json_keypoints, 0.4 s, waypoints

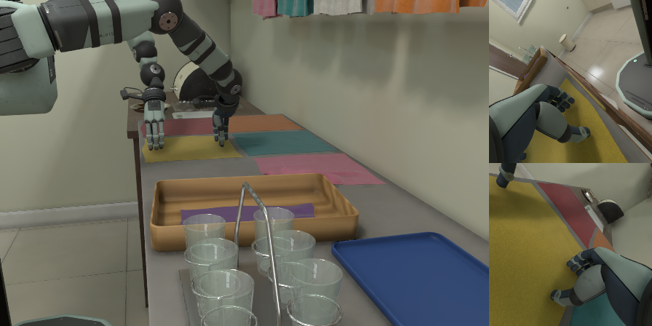R 543 94 18, 0 -1 -100, 10 100 -1, 50, tips 13 8 104, 18 71 105, 4 71 105, -11 71 103. L 356 113 19, 0 0 -100, 10 100 0, 50, tips 12 -8 105, 18 -70 105, 3 -71 105, -10 -71 102. Base. Camera 231 -1146 342, 28 91 -29, 95 -30 0
{"right": {"points": [542.9, 95.5, 137.6, 539.9, 59.4, 17.9, 546.8, 129.0, 17.2], "thumb": [12.6, 8.2, 104.3], "index": [17.5, 70.7, 105.5], "middle": [3.8, 70.8, 105.1], "ring": [-10.7, 70.5, 102.6]}, "left": {"points": [355.8, 113.4, 138.8, 359.2, 147.5, 18.7, 352.5, 78.2, 19.0], "thumb": [12.4, -8.3, 104.6], "index": [17.9, -70.5, 105.4], "middle": [3.0, -70.7, 105.0], "ring": [-10.2, -71.3, 102.5]}, "base": [0.0, 0.0, 0.000]}

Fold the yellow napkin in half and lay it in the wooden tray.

{"right": {"points": [543.2, 94.8, 131.4, 540.3, 58.7, 11.7, 547.1, 128.4, 11.0], "thumb": [12.7, 8.6, 104.3], "index": [17.5, 70.0, 105.4], "middle": [3.8, 70.2, 105.1], "ring": [-10.6, 70.4, 102.6]}, "left": {"points": [356.3, 113.2, 132.9, 359.6, 147.3, 12.8, 352.9, 77.9, 13.1], "thumb": [12.5, -8.9, 104.5], "index": [17.9, -70.0, 105.4], "middle": [3.1, -70.2, 105.0], "ring": [-10.1, -70.6, 102.5]}, "base": [-0.1, -0.2, 0.000]}
